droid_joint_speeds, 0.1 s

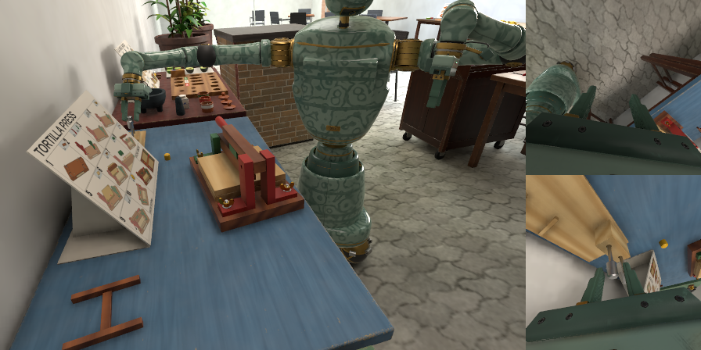R joints 102 76 -83 45 -90 81 106, 559 -685 117, 56 14 -82, -25 97 0, 34. L joints 122 69 -82 122 143 -121 -13, 457 298 213, 19 -6 -98, 93 -32 20, 60. Torso joints 203. Base. Camera 1395 115 483, -81 -29 -51, -32 95 -3

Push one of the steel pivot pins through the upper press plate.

[-0.01, -0.02, 0.00, -0.03, 0.01, 0.00, -0.02, 1.00, 0.00, 0.00, 0.00, 0.00, 0.00, 0.00, 0.00, 0.46, 0.000, 0.000, 0.000, 0.00]
